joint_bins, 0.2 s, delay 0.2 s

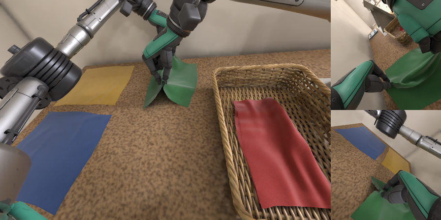R joints 121 0 -87 64 119 -67 -39, 534 189 869, 0 0 -100, -18 98 0, 0, tips 16 41 125, 20 53 126, 7 45 63, -10 43 56, -22 42 51. L joints 112 33 -69 46 109 -87 -66, 706 217 868, 5 -1 -100, -18 98 -2, 0, tips 13 -38 126, 17 -50 125, 6 -45 63, -10 -43 56, -22 -42 51. Torso joints 82. Base. Head 22 28. Camera 243 34 1096, 59 33 -74, 35 -93 -14

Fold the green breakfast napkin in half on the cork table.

132 126 132 125 129 123 130 0 128 128 128 128 128 128 128 128 128 128 128 128 128 128 128 133 127 130 126 126 123 130 0 128 128 128 128 128 128 128 128 128 128 128 128 128 128 128 128 128 128 128 128 128
